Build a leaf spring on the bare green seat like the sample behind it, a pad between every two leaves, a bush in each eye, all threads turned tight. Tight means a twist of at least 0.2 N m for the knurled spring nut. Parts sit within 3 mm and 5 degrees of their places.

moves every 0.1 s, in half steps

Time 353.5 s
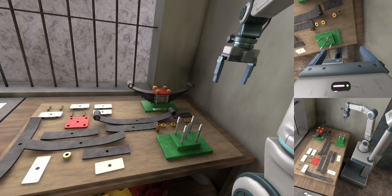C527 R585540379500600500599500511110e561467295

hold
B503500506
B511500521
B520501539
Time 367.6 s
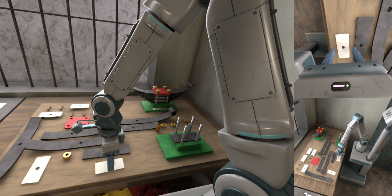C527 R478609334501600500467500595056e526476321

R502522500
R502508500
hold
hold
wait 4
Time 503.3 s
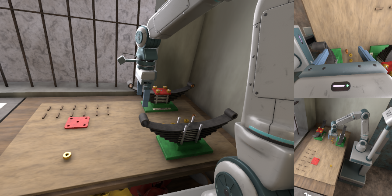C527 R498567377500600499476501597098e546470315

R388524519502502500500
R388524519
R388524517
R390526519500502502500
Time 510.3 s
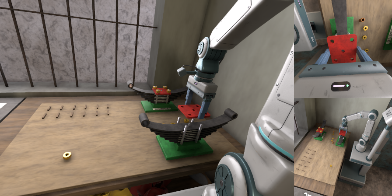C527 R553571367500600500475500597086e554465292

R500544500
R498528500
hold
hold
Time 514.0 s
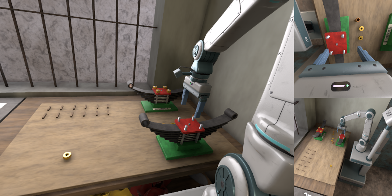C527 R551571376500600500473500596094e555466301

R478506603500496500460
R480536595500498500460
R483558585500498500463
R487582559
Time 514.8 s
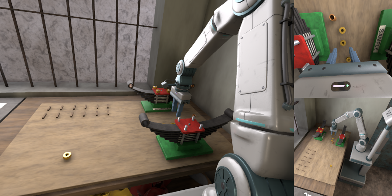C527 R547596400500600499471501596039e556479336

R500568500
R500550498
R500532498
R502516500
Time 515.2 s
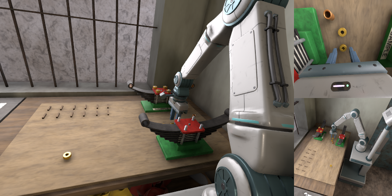C527 R547608400500600500471500596039e556483342

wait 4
R500500500
hold
hold
R500510500
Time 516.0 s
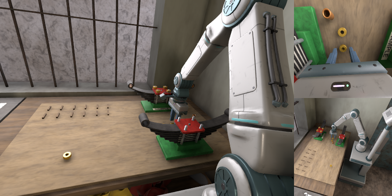C527 R547608400500600500471500596039e556483343

R498520500
R498526500
R500522500
R500514500
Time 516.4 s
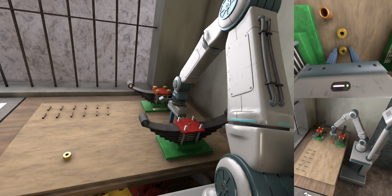C527 R547613400500600500471500596039e556485345

R500504500
hold
R500498500500500500481
R500500500
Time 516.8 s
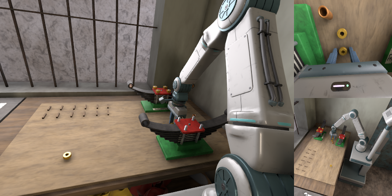C527 R547613400500600500471500596026e556485346

hold
hold
R500500500500500500492
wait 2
R500480500
R500458500
R500426500
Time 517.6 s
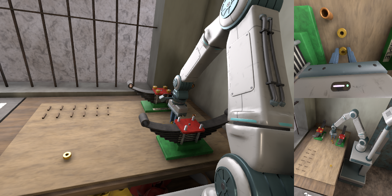C527 R547609400500600500471500596026e556484343

R502406496500498500500
R505392490500494500500
R510392479500490500500
R517400463500480500500
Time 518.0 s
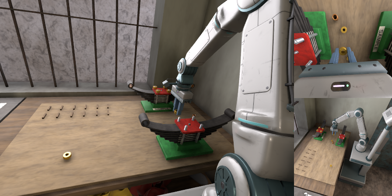C527 R548589398500600501467499595026e557475329

R522410448498470500500
R529432438498464500500
R531452434498462500500
R532468432500462500500
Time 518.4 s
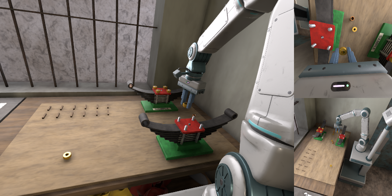C527 R553574386500600500446500584026e558468312

R530472430500462500500
R532474430500460500500
R532476432498460500500
R531488434498462500500
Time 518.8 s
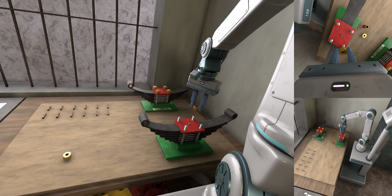C527 R559569372500600501425500566026e555465296

R529504440500466500500
R522528456500476500500
R512544475500486500500
R505544490498492500500
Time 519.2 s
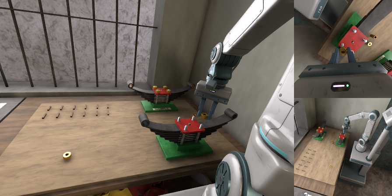C527 R563573363500600501414500552026e554465290

R502532496
hold
R500504500
hold
R500500500
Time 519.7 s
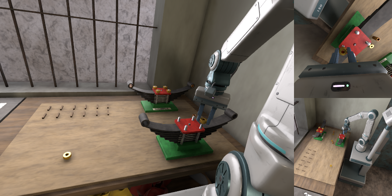C527 R563577362500600500414500550026e555465292

hold
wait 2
R500508500
R500516500
R500520500
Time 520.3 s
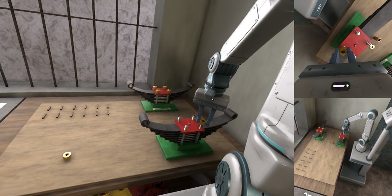C527 R563579362500600500414500550026e555465293

R500518502
R500518500
R500516500500508500500
R500508500500546500500
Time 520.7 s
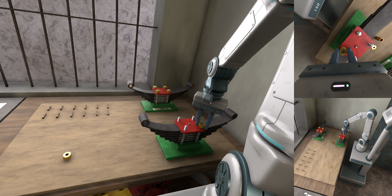C527 R563583362500600500416500554026e556465296

R500502500500586500500
R500502500500610500500
R502502500500614500500
R502502500500614500500
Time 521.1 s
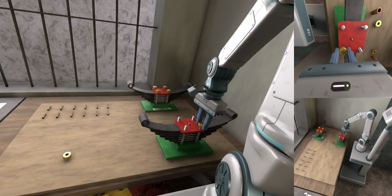C527 R563583362500600500476500597026e556465296

R502502500500614500500
R500502500500614500500
R500502500500616500500
R500502500500616500500
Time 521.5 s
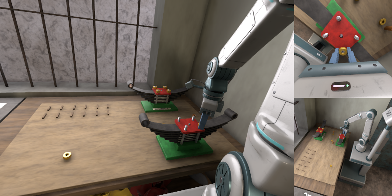C527 R563583362500600500553500584026e556465296

R500502500500614500500
R500502500500614500500
R502502500500614500500
R502502500500614500500
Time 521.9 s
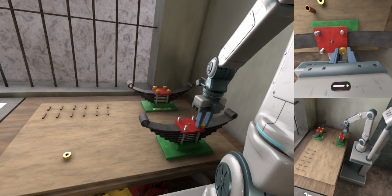C527 R563583362500600500598500521026e556465297

R500502500500614500500
R500502500500616500500
R500502500500616500500
R500502500500614500500
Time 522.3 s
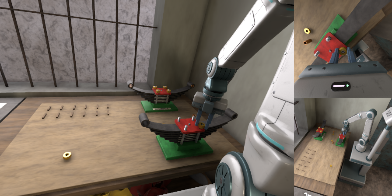C527 R563583362500600500582500443026e556465297

R500502500500614500500
R500502500500614500500
R500502500500616500500
R500502500500616500500
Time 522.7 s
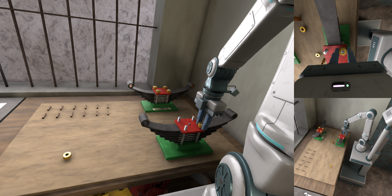C527 R563583362500600500516500401026e556465297

R500502500500614500500
R500502500500614500500
R500502500500614500500
R500502500500614500500
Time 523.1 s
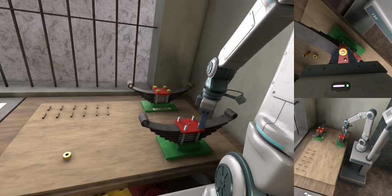C527 R563583362500600500440500420026e556465297

R500502500500608500500
R500502500500570500500
R500502500500530500500
hold
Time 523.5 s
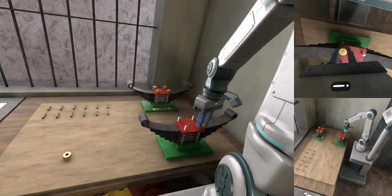C527 R563583362500600500413500451026e556465297

hold
R500502500500452500510
R500502500500406500508
R500502500500380500500
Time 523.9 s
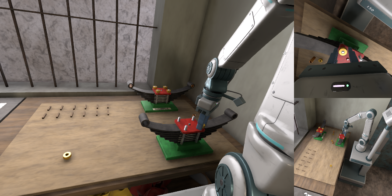C527 R563583362500600500439500420034e556465297

R500500500500380500500
R500500500500380500500
R500498500500382500500
R500498500500382500500
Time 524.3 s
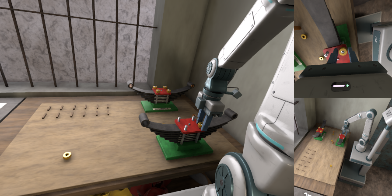C527 R563583362500600500519500402034e556465297

R502500500500382500500
R502500500500380500500
R500500500500380500500
R500500500500380500500
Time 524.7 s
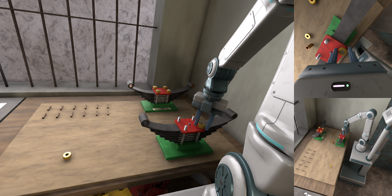C527 R563583362500600500586500449034e556465297

R500500500500382500500
R500500500500382500500
R500500500500382500500
R500500500500380500500
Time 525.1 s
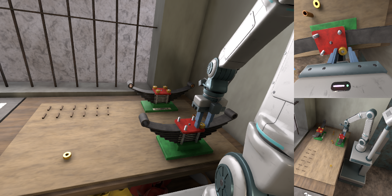C527 R564583362500600500596500529034e556465297

R500500500500380500500
R500498500500380500500
R500500500500382500500
R500500500500382500500
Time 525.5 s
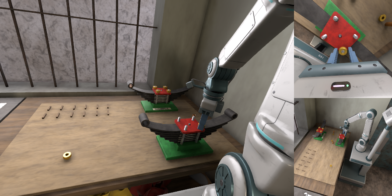C527 R563583362500600500542500591034e556465297

R500500500500382500500
R500498500502380500500
R500500500502380500500
R500500500500380498500
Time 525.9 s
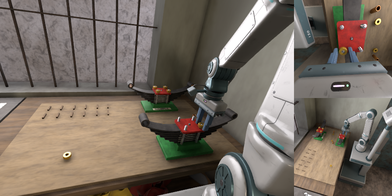C527 R563583362500600500461500592034e556465297

R500500500500388498500
R500500500500428500500
R500500500500472500487
hold
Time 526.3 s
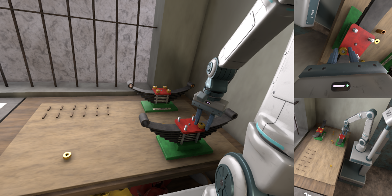C527 R563583362500600500426500568026e556465297

R500500500500510500500
R500500500500548500500
R500500500500590500500
R500500500500614500495
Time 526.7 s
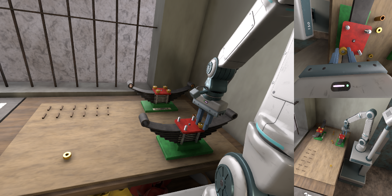C527 R563583362500600500460500592026e556465297

R500500500500620500500
R500500500500620500500
R500500500500618500500
R500500500500618500500
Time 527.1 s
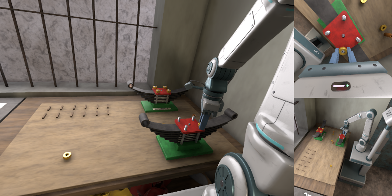C527 R563583362500600500541500591026e556465297

R500500500500618500500
R500500500500620500500
R500500500500620500500
R500500500500618500500
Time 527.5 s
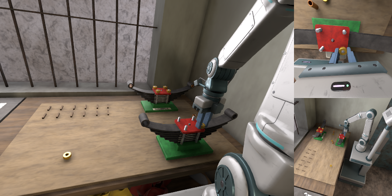C527 R563583362500600500595500530026e556465297

R500500500500618500500
R500500500500618500500
R500500500500620500500
R502500500500620500500
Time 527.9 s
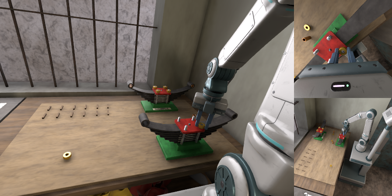C527 R563583362500600500586500450026e556465297

R502500500500620500500
R502500500500618500500
R502500500500618500500
R502500500500618500500
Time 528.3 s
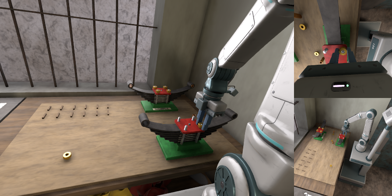C527 R563583362500600500521500402026e556465297

R502500500500620500500
R502500500500620500500
R502500500500618500500
R502500500500618500500
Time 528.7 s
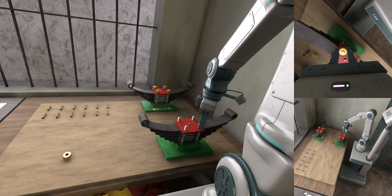C527 R563583362500600500442500419026e556465297

R502500500500612500500
R502500500500574500500
hold
hold
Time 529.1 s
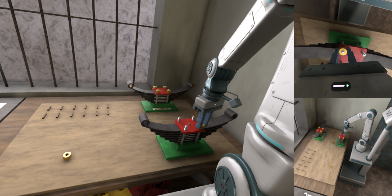C527 R563583362500600500413500451026e556465297

R500500500500500500500
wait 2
R502500500500452500510
R502500500500406500509
R502500500500382500500
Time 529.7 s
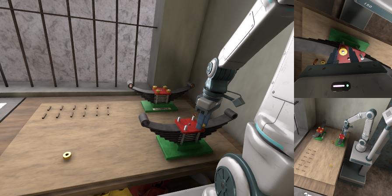C527 R564583362500600500432500427035e556465297

R500500500500382500500
R498500500500382500500
R500500500500382500500
R500500500500380500500
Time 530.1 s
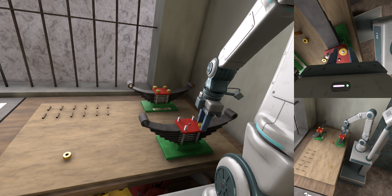C527 R563583362500600500508500400035e556465297

R500500500500380500500
R500500500500380500500
R500500500500382500500
R500500500500382500500
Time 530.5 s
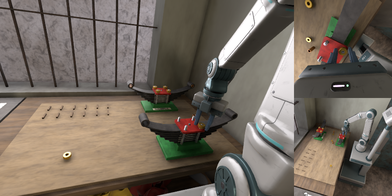C527 R564583362500600500580500440035e556465297

R500500500500380500500
R500500500500380500500
R500500500500382500500
R500500500500382500500
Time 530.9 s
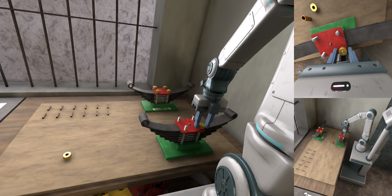C527 R563583362500600500598500519035e556465297

R500500500500380500500
R500500500502380500500
R500500500502382500500
R500500498500382498500
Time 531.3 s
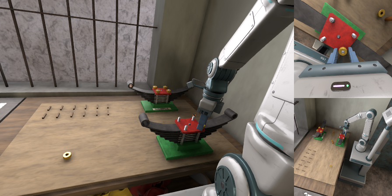C527 R563583362499600500552500586035e556465297

R500500500500380498500
R500500500500380500500
R502498500500390500500
R502498500500428500500
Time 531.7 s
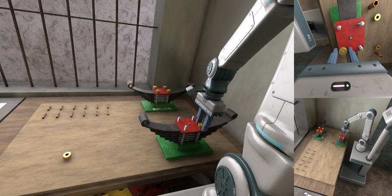C527 R564583362500600500473500596035e556465297

R500500500500472500487
hold
R500500500500510500500
R500500500500548500500
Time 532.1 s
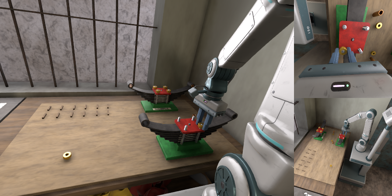C527 R564583362500600500462500593026e556465297

R500500500500590500494
R500500500500614500500
R500500500500618500500
R500500500500618500500
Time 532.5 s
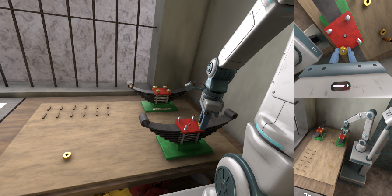C527 R564583362500600500532500595026e556465297

R500500500500618500500
R500500500500618500500
R500500500500620500500
R500500500500620500500
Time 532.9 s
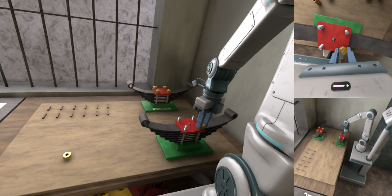C527 R563583362500600500592500540026e556465297

R500500502500618500500
R500500502500618500500
R500500502500620500500
R502500502500620500500
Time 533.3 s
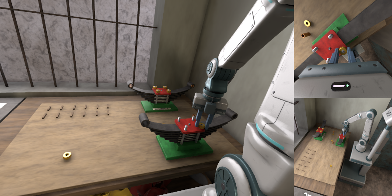C527 R563583362500600500591500459026e556465297

R502500500500618500500
R502500500500618500500
R502500500500620500500
R502500500500620500500
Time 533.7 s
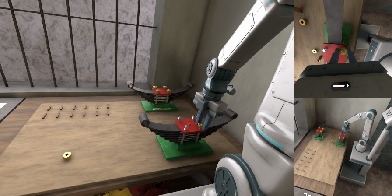C527 R563583362500600500531500405026e556465297

R502500500500618500500
R502500500500618500500
R502500500500620500500
R502500500500620500500
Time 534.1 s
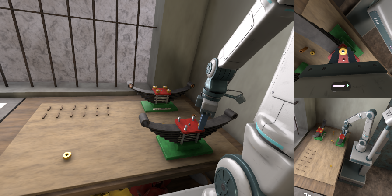C527 R563583362500600500450500413026e556465297

R502500500500612500500
R502500498500572500500
R502500498500530500500
hold
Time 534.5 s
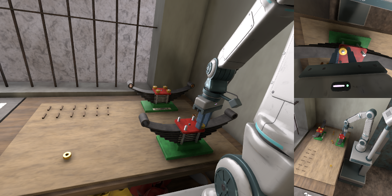C527 R563583362500600500413500451026e556465297

hold
R502500498500452500510
R502500498500406500508
R500500500500382500500
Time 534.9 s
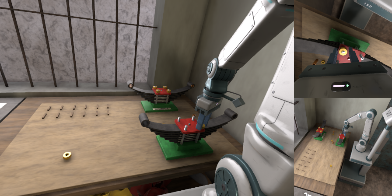C527 R564583362500600500432500427034e556465297

R498500500500380500500
R500500500500380500500
R500500500500380500500
R500500500500382500500
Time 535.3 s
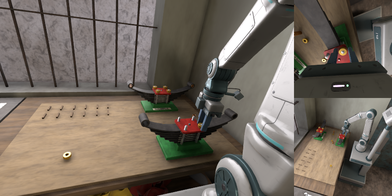C527 R564583362500600500509500400034e556465297

R500500500500382500500
R500500500500382500500
R500500500500380500500
R500500500500380500500
